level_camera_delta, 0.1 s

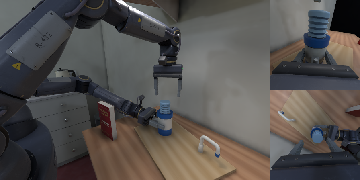R 132 174 514, 0 100 0, -93 0 37, 82. L 125 329 523, 82 15 -56, -56 0 -83, 64. Base. Camera 387, -2 29 96, 100 5 0

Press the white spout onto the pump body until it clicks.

R527490466500477500460 L499512500500500500490 B500500500
